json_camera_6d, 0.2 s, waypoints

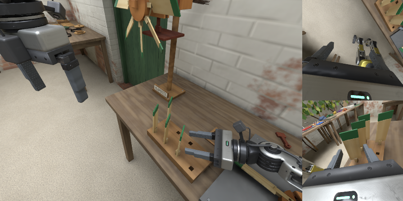R 136 142 460, -89 -5 45, 39 -58 71, 64. L -196 -23 287, 0 77 63, 94 21 -26, 110. Base. Camera 540, 0 -77 -63
{"right": {"position": [0.136, 0.142, 0.460], "rotation": [-0.232, -0.810, -0.538, 0.391, -0.585, 0.711], "gripper": 0.064}, "left": {"position": [-0.196, -0.023, 0.287], "rotation": [0.338, -0.596, 0.728, 0.941, 0.214, -0.262], "gripper": 0.110}, "base": [0.000, 0.000, 0.000]}

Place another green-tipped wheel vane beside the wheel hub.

{"right": {"position": [0.114, 0.141, 0.471], "rotation": [-0.224, -0.816, -0.532, 0.391, -0.576, 0.718], "gripper": 0.064}, "left": {"position": [-0.195, -0.024, 0.287], "rotation": [0.338, -0.596, 0.728, 0.941, 0.214, -0.261], "gripper": 0.110}, "base": [0.000, 0.000, 0.000]}
